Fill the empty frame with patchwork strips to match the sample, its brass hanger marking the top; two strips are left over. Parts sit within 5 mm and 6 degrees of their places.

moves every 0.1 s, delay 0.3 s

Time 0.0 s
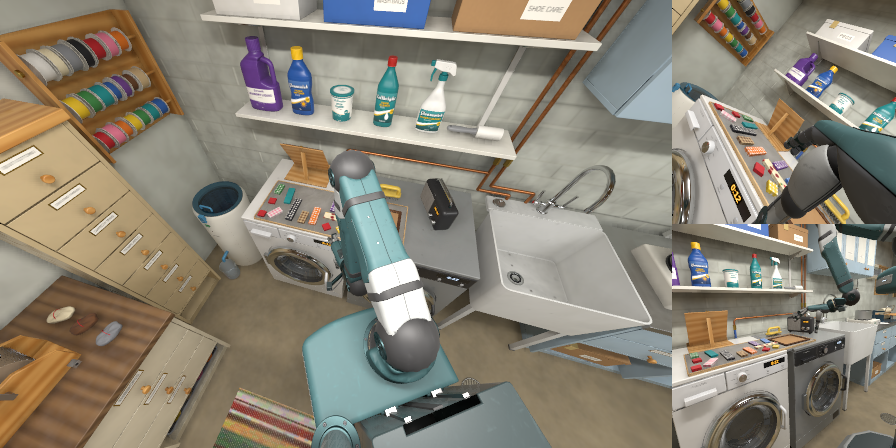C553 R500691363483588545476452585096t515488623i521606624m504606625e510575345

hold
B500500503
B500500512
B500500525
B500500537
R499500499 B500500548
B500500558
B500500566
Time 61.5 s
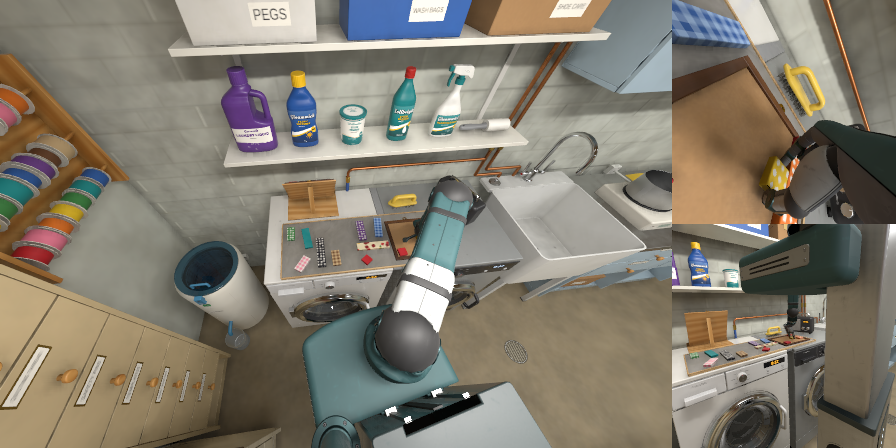C553 R608727409535594498504500600022t515521624i515572625m506544567e573597346

Rt500499500i500501500m500500501
Rt500497500i500503500m500500501
Rt500498500
hold
R500498500t500499500i500501500m500500502
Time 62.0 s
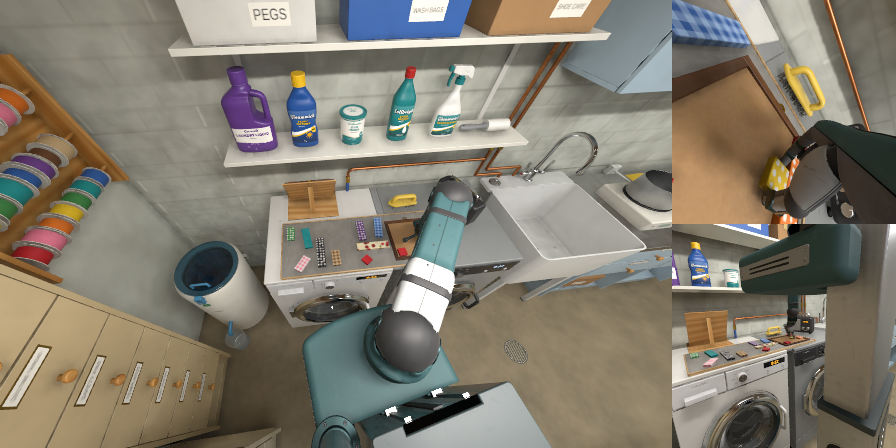C553 R608727408535594498504500600026t515518624i515575625m506544568e573597346

R500491500i500501500m500500504
R500484500m500500505
R500487500m500500504
Rt500499500m500500503
hold
hold
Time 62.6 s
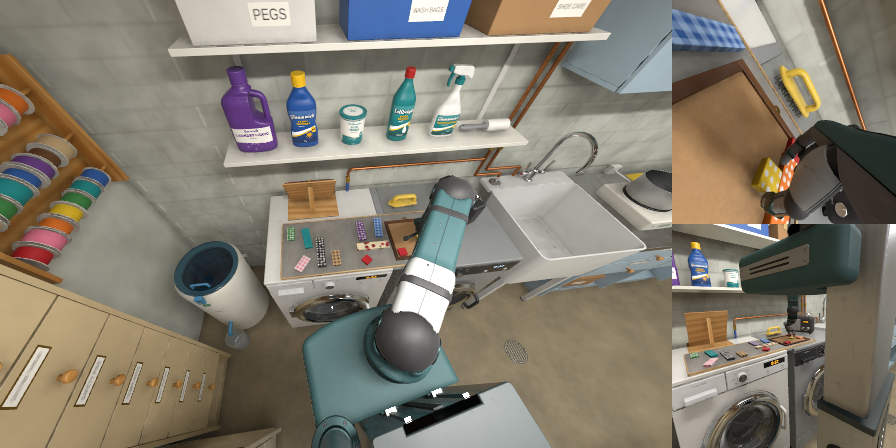C553 R608722409535594498504500600027t515518624i515576625m506543572e573593346

R493493497500499499500t500498500i500502500
R483486492500497499500
R470482486500494498500
R460484481500491497500
R453490477500490496500
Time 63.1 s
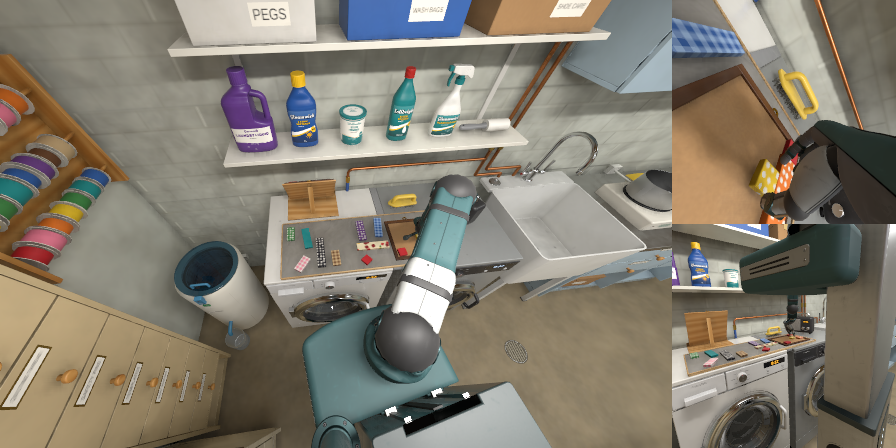C553 R604719407536593499502500600029t515516624i515578625m506543574e571589345

R449497475500489496500
R447500475500488497500
R447501475500487497500
R448501475501487496500
R447501475501486497500
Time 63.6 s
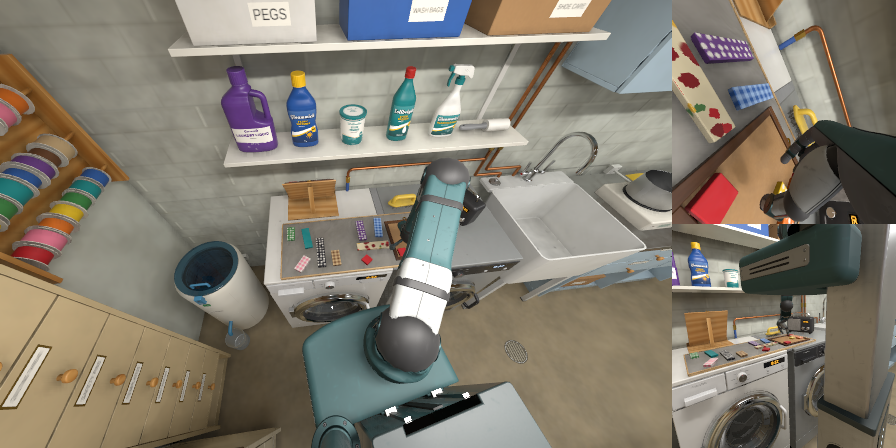C553 R580715396541591507483500599030t515516624i515578625m506543574e561579346

R447501475501486497500
R448502475501485497500
R450507476501485497500
R454512478501486497500
R465515483501489498500
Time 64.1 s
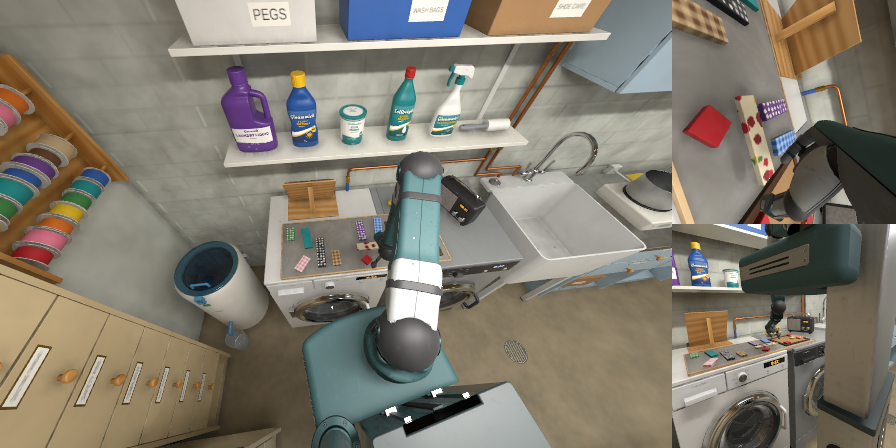C553 R554715383544588520459500591030t515516624i515578625m506543574e546579350

R476516489501492499500
R487511494
hold
R498500500
hold
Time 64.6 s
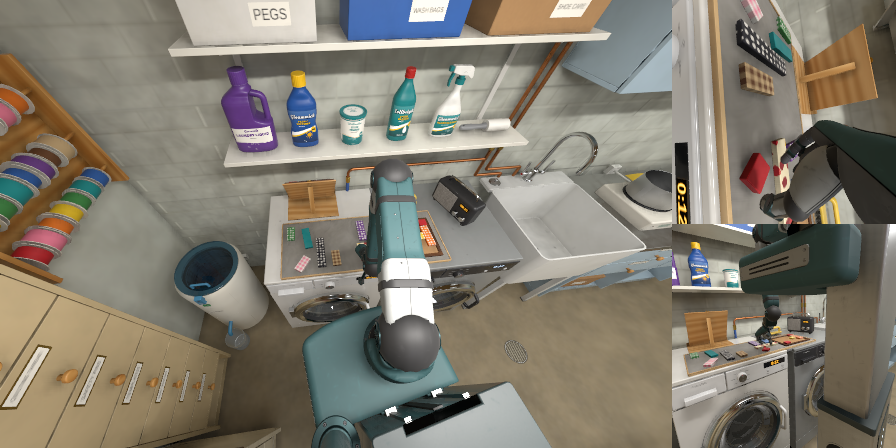C553 R538722376543586529444500583030t515516624i515578625m506543574e535587353

hold
hold
R500507500
R500513500
R500515500
R500512500
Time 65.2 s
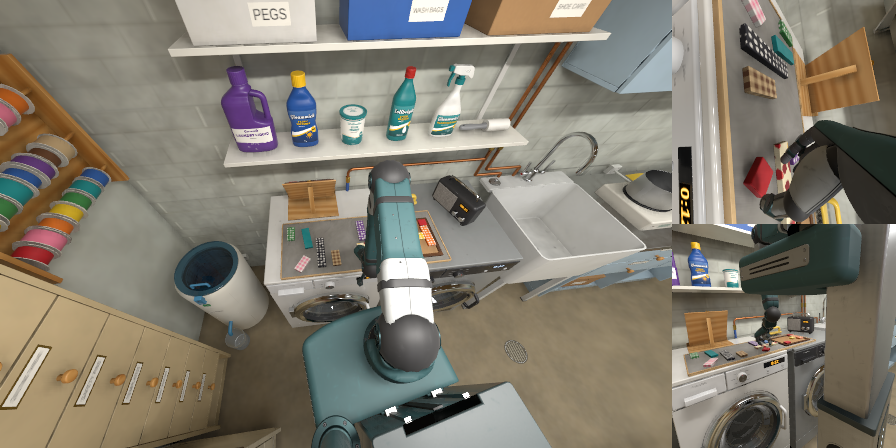C553 R538722376542586529444500583030t515516624i515578625m506543574e534588354

R500507500
R500502500
hold
hold
Rt501505500i500495500
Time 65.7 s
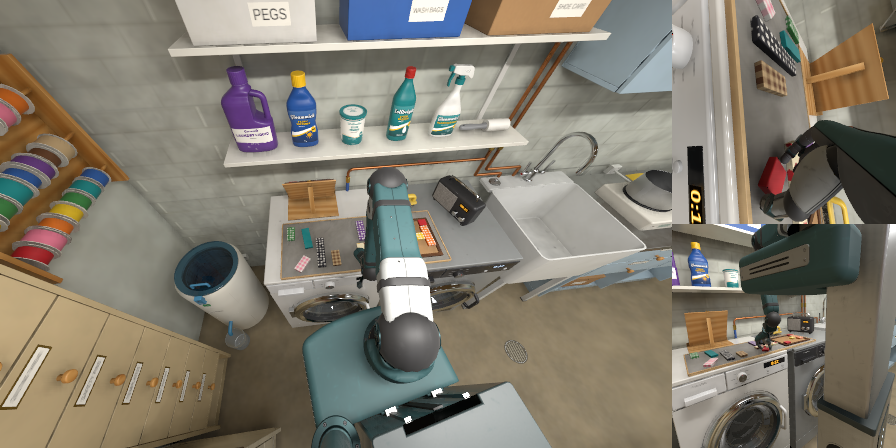C553 R538728376542586529444500583030t515516624i515578625m506543574e534594355

hold
hold
Rt500504500i500496500
Ri500496500
Rt500499500i500499500
Rt500503499i500496499m500500499
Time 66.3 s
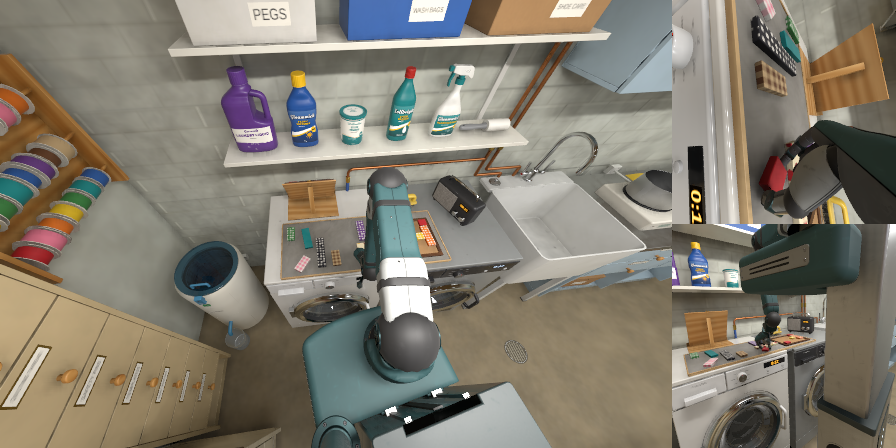C553 R538728376542586529444500583023t515520624i515574625m506543574e534594355

Rt500504499m500500497
Rt501506499i501495499
R500501500m500500497
R500499500t500505500m500500497
R500490500m500500497
R502482501m500500497
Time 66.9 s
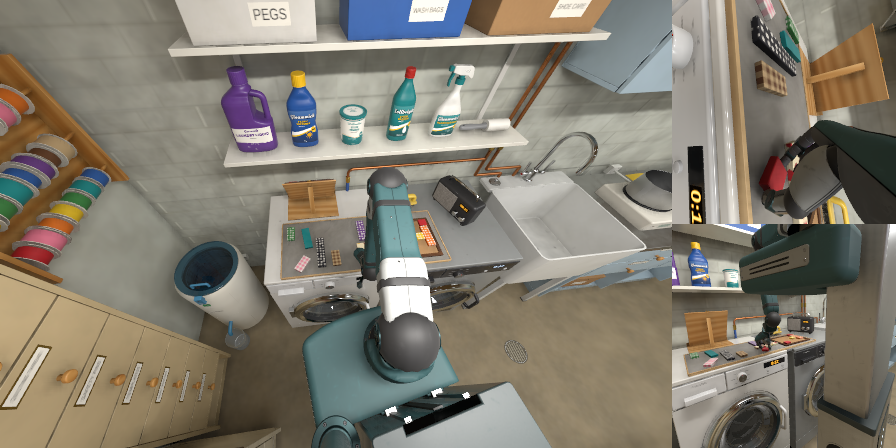C553 R538728376542586529444500583022t515521624i515572625m506544571e534594355

R511479506499504501500
R523481513499508502500
R535486520498512503500
R544491525498515504500
R548496527498516505500
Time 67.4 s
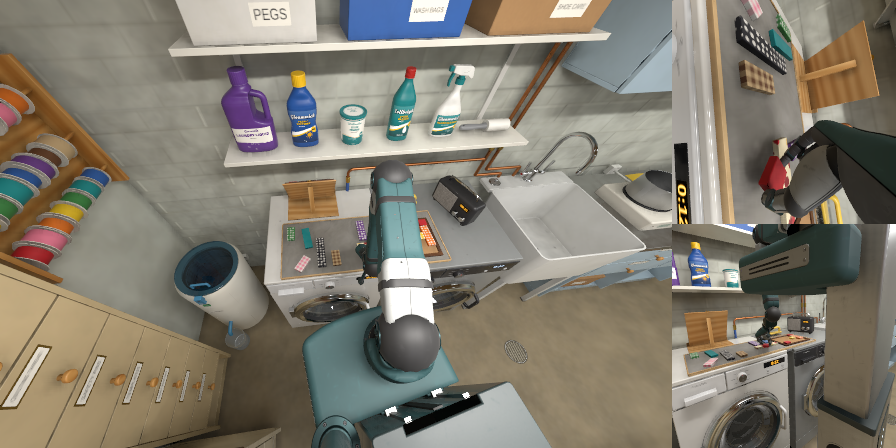C553 R542720378543587526448500586022t515521624i516572625m506544567e538585353

R549498527498516505500
R549499527498515505500
R550499526499514504500
R550499526499514504500
R549500526499514505500
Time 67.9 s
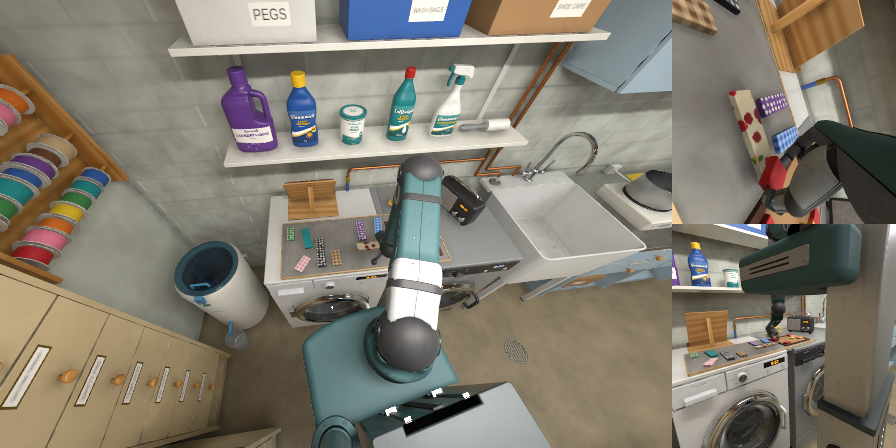C553 R566718391540591511474500596022t515521624i516572625m506544567e553581349

R547501525500513505500
R544503523500511504500
R536506518500509503500
R526507513500506502500
R514505506500503501500
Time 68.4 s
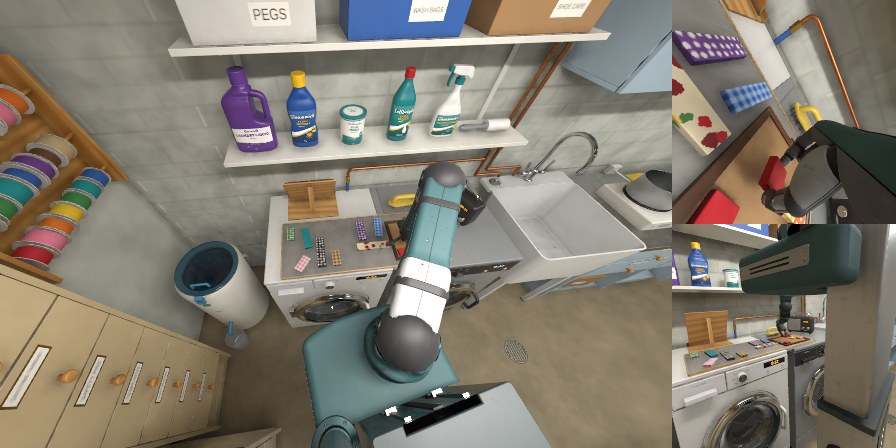C553 R590719404533594501497500600022t515521624i516572625m506544567e565585347

hold
hold
R500500499501500500500
R500500500
hold
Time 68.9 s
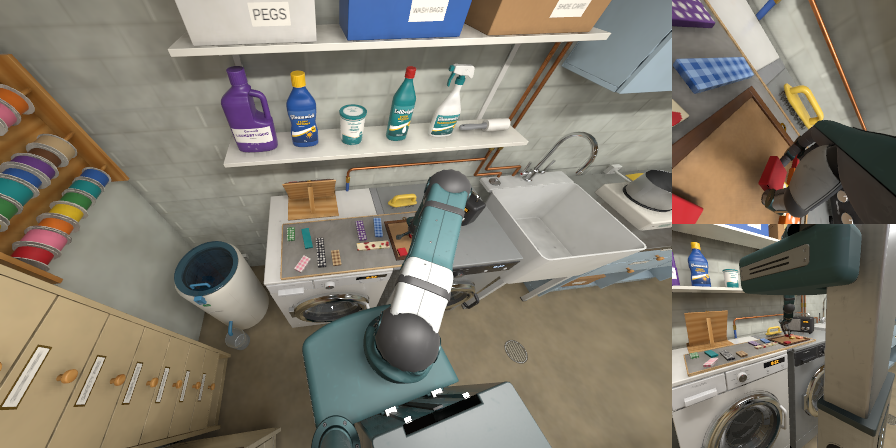C553 R597721407531595499503501600022t515521624i516572625m506544567e568589347

hold
R500503500
R500507501t501505499i500496500m500501499
R500509501
R500509501
R500509500
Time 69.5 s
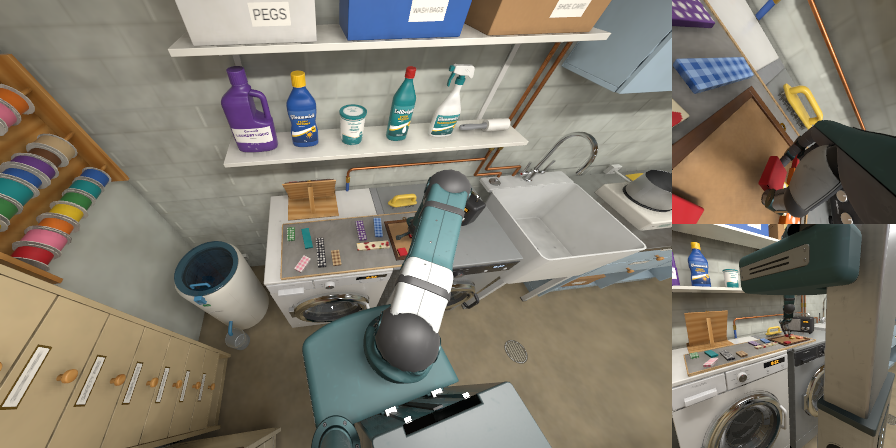C553 R597722408531595499503500600022t515521624i516572625m506544567e569590347

R500508500
R502505500500500499500
R503503500
hold
R501501500
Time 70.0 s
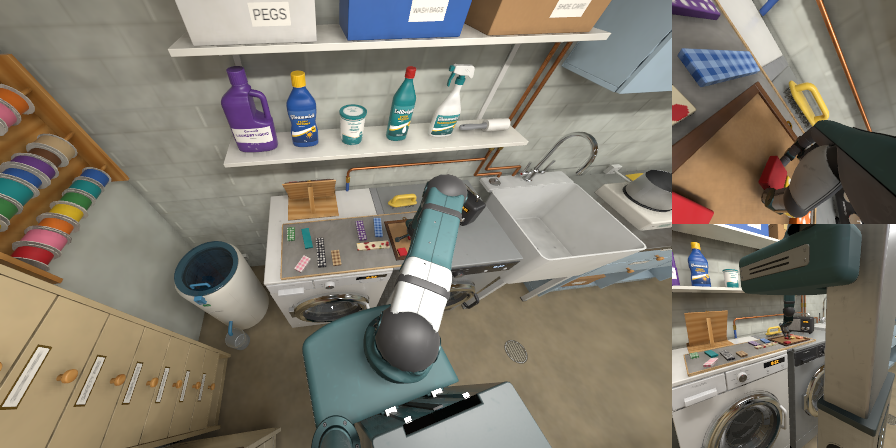C553 R597726408532595499503500600022t516522624i515573626m506545566e569594348

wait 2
Rt500502500i500497500
Rt499500500i500499500
Rt500498500i500502500
Rt500496500i500504500
Rt500497500
Rm500500501
Rm500499504
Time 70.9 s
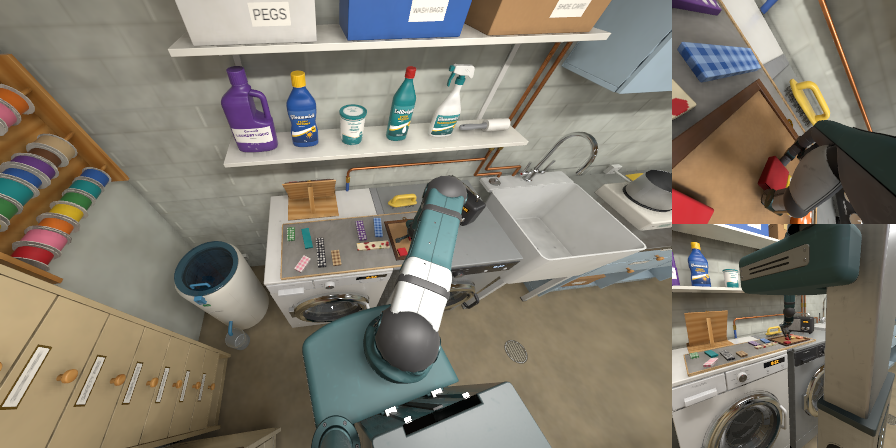C553 R598727408532595499503500600025t516519624i515575626m506545566e569595348

Rm500499505
R500495500m500500505
R500487500m500500504
R500485500m500500503
hold
R500498500
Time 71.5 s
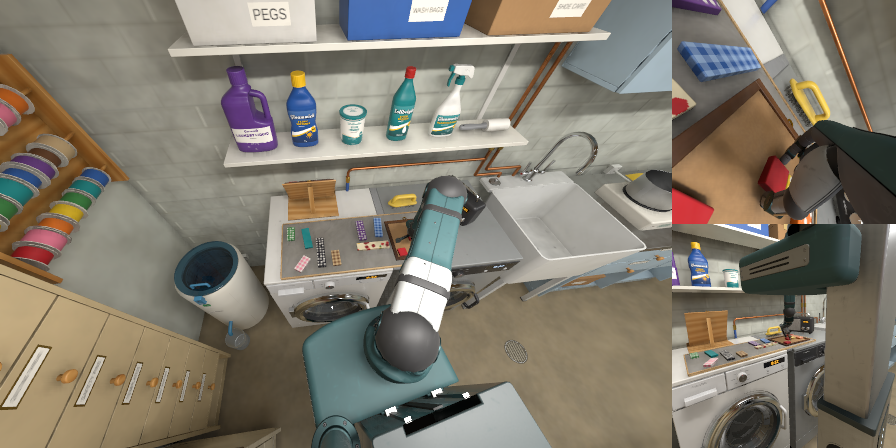C553 R598725408532595499503500600028t516518624i515577626m506544572e569592347

Rt499499500
hold
R496496498500499500500
R488490497500498500500t500499500
R477485494500496500500
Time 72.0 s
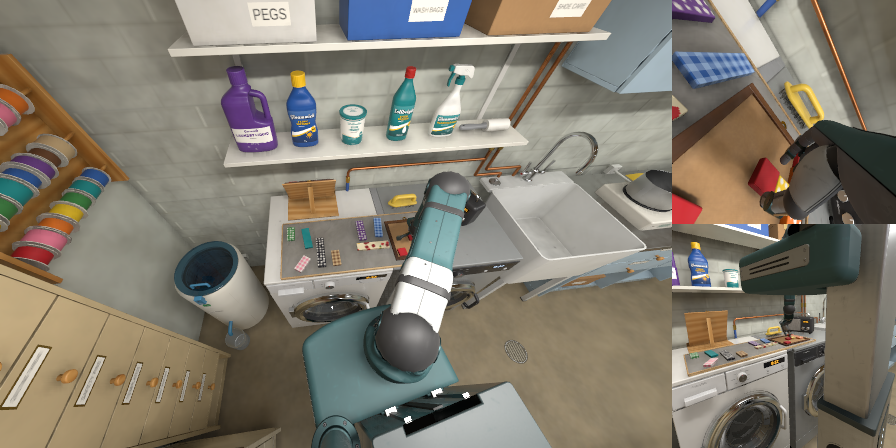C553 R598722408532595499503500600028t515517624i515577626m506544574e569590347

R466484490500494500500
R457487487500493500500
R451493486500491500500
R448498486499490500500
R447500485499490500500
